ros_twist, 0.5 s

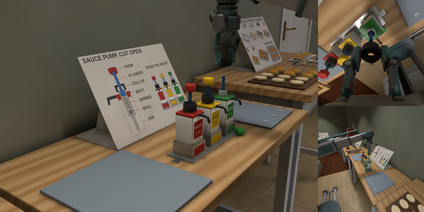R 696 14 252, -1 0 -100, -58 -81 0, 37. Base. Camera 225 993 425, 57 -77 -29, -80 -59 -1

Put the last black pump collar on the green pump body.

twist: {linear: {x: 0.001, y: 0.001, z: -0.082}, angular: {x: 0.00, y: 0.00, z: 0.00}}
gripper: {position: 0.000}
cmd_vel: {linear: {x: 0.000, y: 0.000}, angular: {z: 0.000}}
